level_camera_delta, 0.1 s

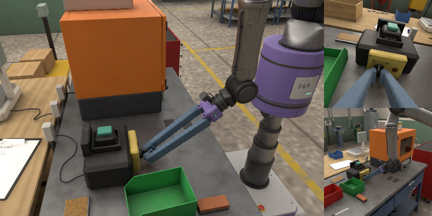R -44 644 676, -77 62 -12, -21 -8 97, 9. Camera 700, 0 55 84, 100 0 0

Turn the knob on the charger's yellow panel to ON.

R498500502482501496491
